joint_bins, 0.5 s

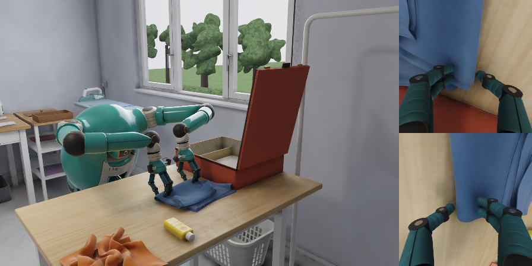R joints 119 53 -81 106 -97 81 -106, 530 -61 29, 20 2 -98, 97 11 20, 40, tips 0 -29 146, 12 28 147, -12 28 146. L joints 116 64 -80 115 -97 82 -95, 512 129 29, 20 3 -98, -97 -10 -21, 39, tips 0 29 145, 12 -28 147, -12 -28 146. Torso joints 334. Base. Camera 1547 -903 624, -66 71 -25, 73 68 -1

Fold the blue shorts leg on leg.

127 128 127 127 127 127 128 81 128 128 128 128 128 128 128 128 128 127 128 128 127 127 127 128 80 128 128 128 128 128 128 128 128 128 128 128 128 128
